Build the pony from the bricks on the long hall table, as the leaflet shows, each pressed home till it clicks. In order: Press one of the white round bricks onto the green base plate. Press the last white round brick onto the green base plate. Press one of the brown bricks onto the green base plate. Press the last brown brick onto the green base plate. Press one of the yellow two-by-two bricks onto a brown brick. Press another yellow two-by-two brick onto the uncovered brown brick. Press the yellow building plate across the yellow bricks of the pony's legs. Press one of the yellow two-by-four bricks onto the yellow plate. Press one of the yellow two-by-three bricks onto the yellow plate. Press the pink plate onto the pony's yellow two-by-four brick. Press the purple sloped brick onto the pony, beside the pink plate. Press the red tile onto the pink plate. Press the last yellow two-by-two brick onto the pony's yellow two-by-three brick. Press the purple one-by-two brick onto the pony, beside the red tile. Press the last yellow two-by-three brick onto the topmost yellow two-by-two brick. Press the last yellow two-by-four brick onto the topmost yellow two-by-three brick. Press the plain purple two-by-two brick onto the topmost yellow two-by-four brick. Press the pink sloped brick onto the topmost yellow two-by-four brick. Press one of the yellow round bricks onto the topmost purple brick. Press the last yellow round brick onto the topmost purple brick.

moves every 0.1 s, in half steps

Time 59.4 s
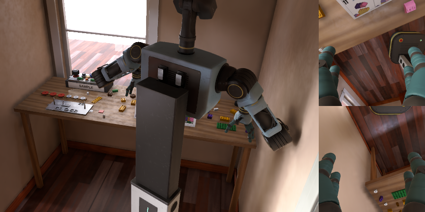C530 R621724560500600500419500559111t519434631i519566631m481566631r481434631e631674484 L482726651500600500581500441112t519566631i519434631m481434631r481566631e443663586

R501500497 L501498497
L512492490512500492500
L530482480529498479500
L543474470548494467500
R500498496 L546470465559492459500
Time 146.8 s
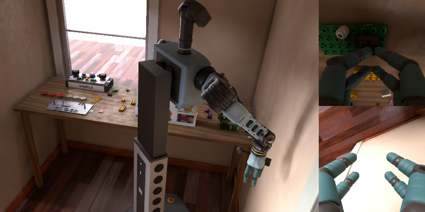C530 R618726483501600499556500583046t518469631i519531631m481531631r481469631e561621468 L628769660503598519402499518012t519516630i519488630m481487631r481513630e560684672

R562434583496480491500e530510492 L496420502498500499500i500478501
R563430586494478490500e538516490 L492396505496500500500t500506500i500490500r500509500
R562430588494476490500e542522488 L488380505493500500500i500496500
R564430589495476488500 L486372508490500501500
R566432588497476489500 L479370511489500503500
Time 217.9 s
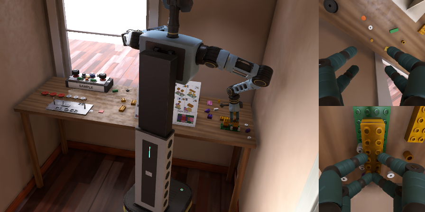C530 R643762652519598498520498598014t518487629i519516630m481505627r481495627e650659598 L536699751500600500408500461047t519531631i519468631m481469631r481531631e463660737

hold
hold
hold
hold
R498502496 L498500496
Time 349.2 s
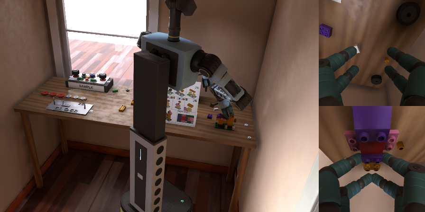C530 R635755655554584492519497598024t518480630i519520631m481505625r481495625e624690588 L606740722517599499493502600047t518532631i519468631m481469631r481531631e521673725

R499504499t500498500i500502500m500502500r500498500 Lr500507500
R499502499t500496500i500504500m500504500r500496500
Rt500490501i500509500m500514503r500484503
R499492499t500488500i500510499m500518504r500481504
R497472497t500494501i500506500m500518505r500482505
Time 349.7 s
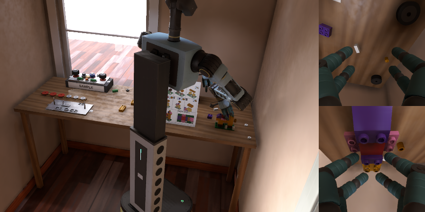C530 R635755655554584491519498598043t518470631i519529631m481517628r481483628e624690588 L606740723517599499493502600061t518539631i519462631m481462631r481539631e521673725

R497446494500500503500i500502500m500512503r500488503
R496416487504500516500m500508502r500493502
R494396476505500531500r500496501
R485396449507500546500r500497500
R474408423508500555500r500498500
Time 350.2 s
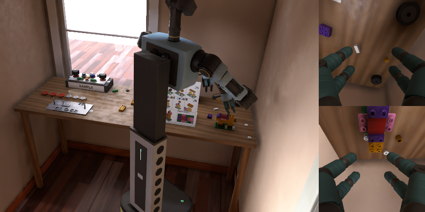C530 R634740652541591494520498598046t518469631i519531631m481530631r481470631e629684581 L606740723517599499493503600061t518539631i519462631m481461631r481539631e521673725

R465434398509500560500m500501500
R459458385508498558500
R460470392507498551500
R463474411504500540500
R477480443
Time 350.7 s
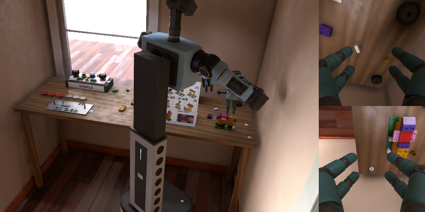C530 R626731631506600500519499598046t518469631i519531631m481531631r481469631e630670556 L606740722517599499493502600061t518539631i519462631m481461631r481539631e521673725

R487488471501500513500
hold
hold
hold
hold
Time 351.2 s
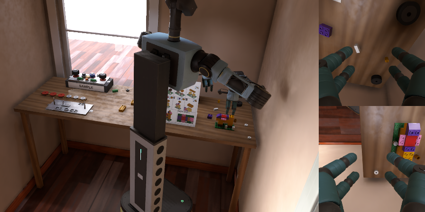C530 R625729628500600500519500598046t518469631i519531631m481531631r481469631e630666552 L606740722517599499493502600061t518539631i519462631m481461631r481539631e521673725

B498502503
B490509511
R494498500 B480519522
B470528534
B463534542
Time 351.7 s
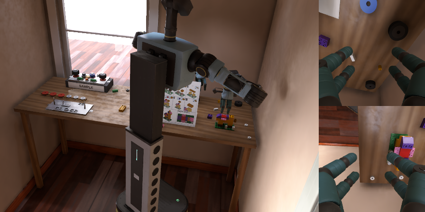C530 R617730632499600500515500599046t518469631i519531631m481531631r481469631e623666558 L594740726516599500488502599061t518539631i519462631m481461631r481539631e503672725

B457538548
B455540550
B456539549
B461536545
B467531538
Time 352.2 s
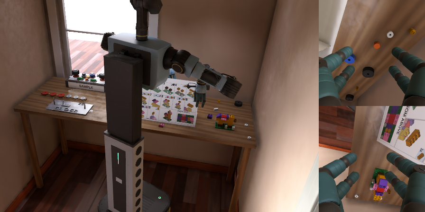C530 R576729648500600500495500600046t518469631i519531631m481531631r481469631e601666575 L535740735517599503469503595061t518539631i519462631m481461631r481539631e453673717

B475523529
B485514517
hold
hold
hold
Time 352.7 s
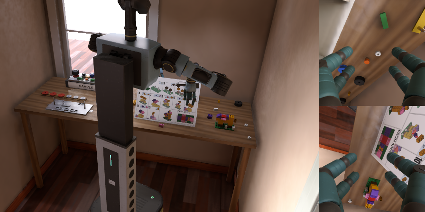C530 R565729651500600500489500599046t518469631i519531631m481531631r481469631e593666580 L519740735516599504463503593061t518539631i519462631m481461631r481539631e438673713

hold
hold
hold
hold
hold
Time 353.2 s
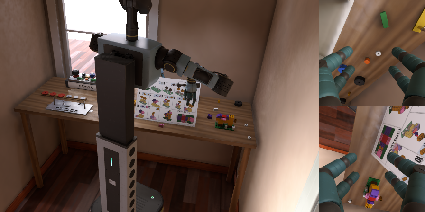C530 R565729651500600500489500599046t518469631i519531631m481531631r481469631e593666580 L519740735516599504463502593061t518539631i519462631m481461631r481539631e437673713

hold
hold
hold
hold
L478508515500504500500
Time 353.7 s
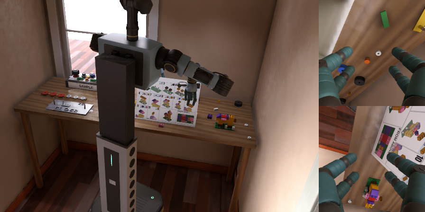C530 R565729651500600500489500599046t518469631i519531631m481531631r481469631e593666580 L519740736516599504463502593061t518539631i519462631m481461631r481539631e437672713

L461518534500510500500
L452522570500516500500
L449518591500522500500
L428518572503526501500
L406518530503530501500
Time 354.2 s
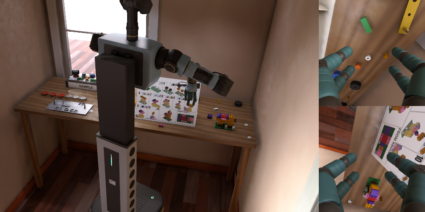C530 R565729651500600500489500599046t518469631i519531631m481531631r481469631e593666580 L510744748516599502475503597061t518539631i519462631m481461631r481539631e434672714

L393520476503532501500
L389524436503532501500
L393528412501532502500
L399534402501532502500
L408544400501532502500e409494477
